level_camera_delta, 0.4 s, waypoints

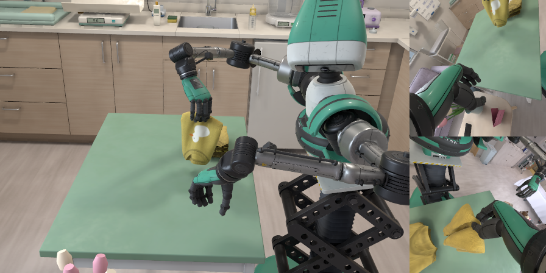R 5 632 1373, 0 100 7, 57 6 -82, 0, tips 22 47 121, 19 61 126, 4 53 123, -13 52 122, -28 54 109. L 43 663 918, 1 100 0, 62 0 -78, 39, tips 15 -20 124, 21 -74 125, 4 -74 125, -12 -75 122, -27 -76 109. Base. Camera 850, 1 46 89, 100 -3 0

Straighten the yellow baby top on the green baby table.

R499516493512486498500t497519489i501481493m501496498r500500500l500500500 L500500500500500500501t500500500m500500500r500500500l500500500 B500500500
